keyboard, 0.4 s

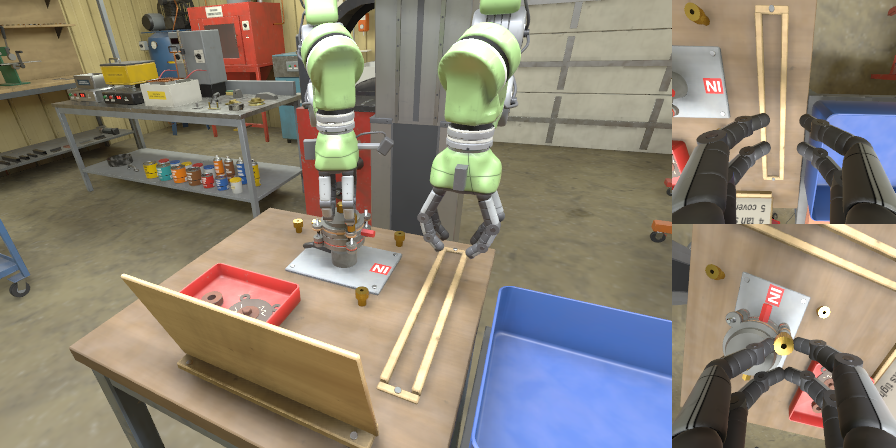R -8 295 590, 0 100 0, -10 0 -99, 17, tips 18 -16 147, 18 17 146, -18 6 143, -18 -6 143. L 172 305 500, 0 100 0, 89 0 -45, 32, tips 18 24 147, 18 -24 146, -18 -23 146, -18 24 147. Base. Camera 1251, -3 47 88, 100 5 0

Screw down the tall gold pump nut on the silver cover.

R> d4 r1 s13 q43 z6 thumb 0 -5 1 index 0 6 1 middle 0 4 1 ring 0 -4 1 L> x1
